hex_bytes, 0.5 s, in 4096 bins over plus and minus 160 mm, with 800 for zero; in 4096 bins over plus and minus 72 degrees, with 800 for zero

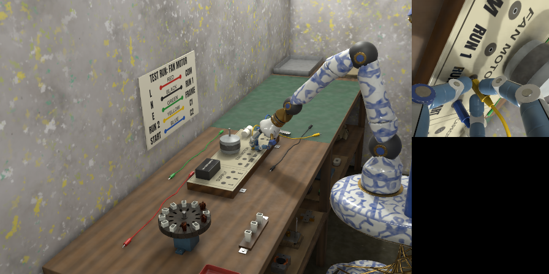R 155 805 1692, -58 76 29, -68 -65 34, 12, tips 0 -20 147, 10 1 143, -11 1 143. Base. Camera 866, -2 41 91, 100 6 0

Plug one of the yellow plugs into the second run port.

7F08117DF8407F9800FF88008008008A6822863750828866800800800
